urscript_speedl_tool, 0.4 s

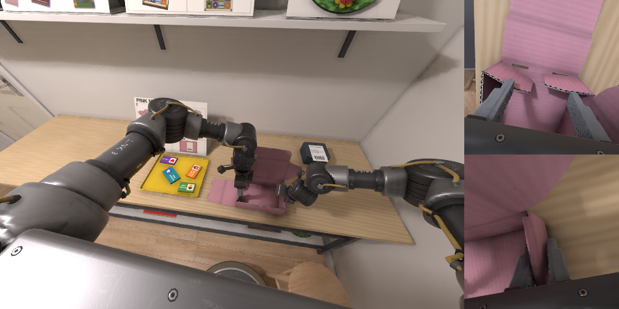R 238 670 351, -2 89 46, 97 12 -19, 16. L 40 625 361, 0 100 1, 18 -1 98, 73. Base. Head 11 49. Camera 700, 0 75 66, 100 0 0

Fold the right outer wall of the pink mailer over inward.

speedl(in_tool([0.005, 0.000, -0.007, -0.25, 0.01, -0.13]), a=5) # right
rq_move(239) # right
speedl(in_tool([0.000, 0.000, 0.000, 0.00, 0.00, 0.00]), a=5) # left
rq_move(84) # left
set_base([0.000, 0.000, 0.000])
set_head([0.00, 0.00])
